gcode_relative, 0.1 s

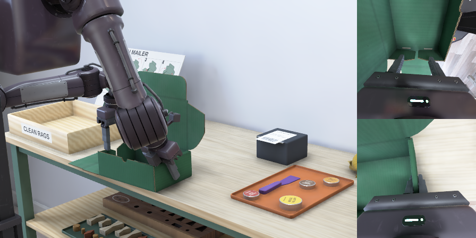R 408 -110 32, 47 1 -88, 2 -100 0, 9. L 393 117 83, 3 7 -100, -100 0 -3, 66. Base. Camera -669 -1228 631, 68 68 -27, 70 -71 -4

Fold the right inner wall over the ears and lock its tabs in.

T1 G91 G1 X-0.3 Y0.2 Z-4.4 A0.3 B-0.1 C0.7 S6.6
T2 G91 G1 X-0.3 Y-0.5 Z0.2 A0.0 B0.0 C0.0 S66.2
M100 (base) -0.1 0.0 -0.1
